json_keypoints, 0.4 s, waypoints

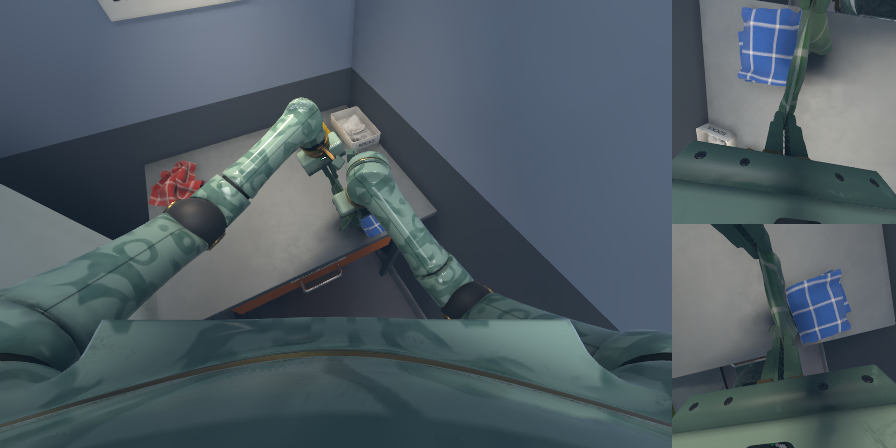R 434 -47 972, 35 5 -94, 42 -90 11, 3. L 548 11 971, 13 -28 -95, -41 86 -31, 4. Base. Head 0 60. Camera 101 0 1465, 50 0 -87, 0 -100 0
{"right": {"points": [392.5, -52.9, 1084.0, 429.5, -36.8, 970.4, 439.3, -57.7, 973.0]}, "left": {"points": [532.1, 43.7, 1085.0, 543.0, 20.9, 967.1, 553.1, 0.1, 974.5]}, "base": [0.0, 0.0, 0.000], "head": [-0.001, 1.049]}

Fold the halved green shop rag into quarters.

{"right": {"points": [392.5, -53.1, 1083.8, 430.2, -38.5, 970.4, 438.7, -56.5, 972.7]}, "left": {"points": [532.7, 43.5, 1084.5, 543.6, 20.6, 966.6, 553.5, 0.0, 974.0]}, "base": [0.1, 0.0, 0.000]}
